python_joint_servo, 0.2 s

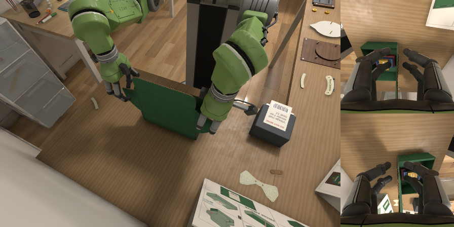R joints -5 -2 77 37 128 145 -44, 543 -134 986, -1 10 -100, -99 13 2, 27, tips 18 -20 147, 18 22 147, -18 22 147, -18 -21 147. L joints -2 2 76 33 129 144 -56, 555 160 987, -2 -10 -99, 100 -4 -1, 25, tips 18 20 146, 18 -21 146, -18 -21 146, -18 21 146. Torso joints 748. Base. Camera 830 180 1463, -46 -25 -85, -39 92 -6
right.servo_j([-0.084, -0.031, 1.337, 0.647, 2.236, 2.535, -0.762])
right.gripper.move(0.027)
right.move_thumb(0.018, -0.020, 0.147)
right.move_index(0.018, 0.022, 0.147)
right.move_middle(-0.018, 0.022, 0.147)
right.move_ring(-0.018, -0.021, 0.147)
left.servo_j([-0.027, 0.034, 1.323, 0.569, 2.255, 2.512, -0.971])
left.gripper.move(0.025)
left.move_thumb(0.018, 0.020, 0.146)
left.move_index(0.018, -0.021, 0.146)
left.move_middle(-0.018, -0.021, 0.146)
left.move_ring(-0.018, 0.021, 0.146)
torso.move(0.748)
base.move(0.000, 0.000, 0.000)

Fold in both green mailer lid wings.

right.servo_j([-0.101, -0.024, 1.322, 0.656, 2.237, 2.535, -0.728])
right.gripper.move(0.017)
right.move_thumb(0.018, -0.015, 0.147)
right.move_index(0.018, 0.018, 0.147)
right.move_middle(-0.018, 0.017, 0.147)
right.move_ring(-0.018, -0.016, 0.147)
left.servo_j([-0.038, 0.041, 1.311, 0.573, 2.257, 2.519, -0.944])
left.gripper.move(0.017)
left.move_thumb(0.018, 0.015, 0.146)
left.move_index(0.018, -0.017, 0.146)
left.move_middle(-0.018, -0.017, 0.146)
left.move_ring(-0.018, 0.017, 0.146)
